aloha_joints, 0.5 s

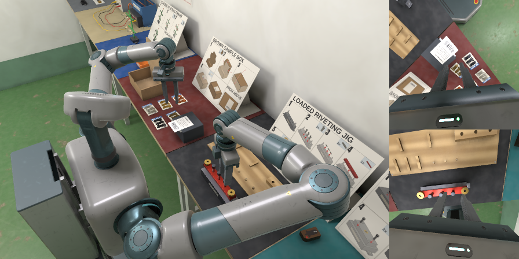R joints 110 25 -94 128 -73 82 117, 419 -54 956, 1 1 -100, -27 -96 -1, 44. L joints 104 75 -79 124 107 -107 -71, 431 411 1000, 0 0 -100, -83 55 -1, 35. Torso joints 594. Base. Camera 28 -600 1804, 33 66 -68, 87 -49 -4
[1.813, 1.304, -1.381, 2.169, 1.868, -1.872, -1.241, 0.27, 1.926, 0.441, -1.632, 2.235, -1.271, 1.440, 2.038, 0.34, 0.594, 0.000, 0.000, 0.000]

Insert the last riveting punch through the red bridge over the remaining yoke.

[1.812, 1.304, -1.382, 2.168, 1.867, -1.871, -1.242, 0.27, 2.058, 0.552, -1.511, 2.291, -1.060, 1.525, 2.012, 0.34, 0.594, 0.000, 0.000, 0.000]
